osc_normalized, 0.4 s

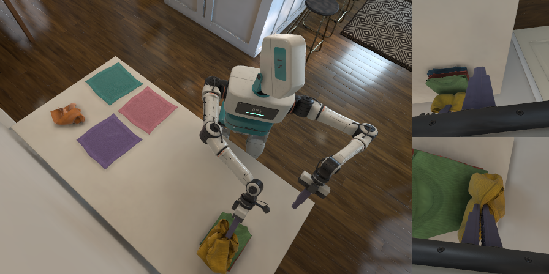R 724 -25 952, 67 -19 -72, 64 -34 69, 5. L 540 258 980, 53 -26 -81, 44 90 0, 0. Base. Camera 905 -203 2128, -48 -1 -88, -19 98 9

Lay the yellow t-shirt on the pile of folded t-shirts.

[-0.113, 0.058, -0.123, 0.043, 0.077, 0.004, 1.00, 0.000, 0.000, 0.000, 0.000, 0.000, 0.000, 1.00, 0.000, 0.000, 0.000]
